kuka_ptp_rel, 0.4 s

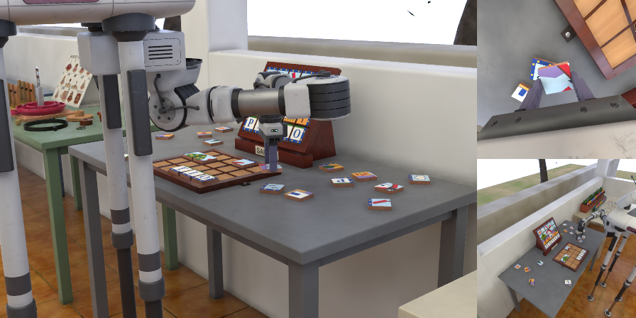R joints 47 95 -89 139 -86 87 -75, 537 121 69, 0 0 -100, 24 97 0, 55. Torso joints 595. Base. Camera -146 -1365 512, 36 90 -25, 93 -37 -3

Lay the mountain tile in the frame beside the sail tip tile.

PTP_REL {A1 -17.84, A2 -0.29, A3 -0.31, A4 -4.42, A5 -0.20, A6 0.38, A7 -0.11}
GRIP(50.4)
